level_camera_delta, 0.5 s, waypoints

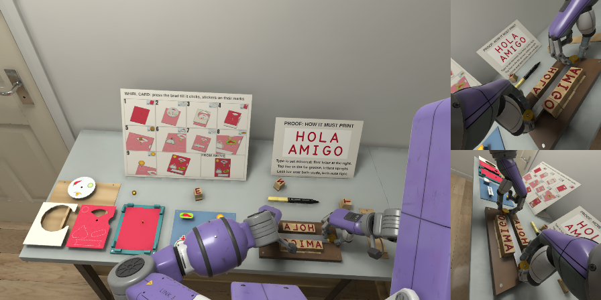R 358 851 433, 0 100 0, -69 0 72, 17, tips 16 31 124, 24 63 125, 6 65 125, -10 41 63. L 166 851 441, 0 100 0, -38 0 -92, 21, tips 15 -29 125, 24 -66 126, 6 -64 126, -10 -40 66. Base. Camera 894, 3 74 67, 100 -5 0

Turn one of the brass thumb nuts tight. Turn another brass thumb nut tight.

R501500500500512500485t503531486i497484494m500482492r500501495 L500501499500512500481t503476491i498514496m499511495r500500495
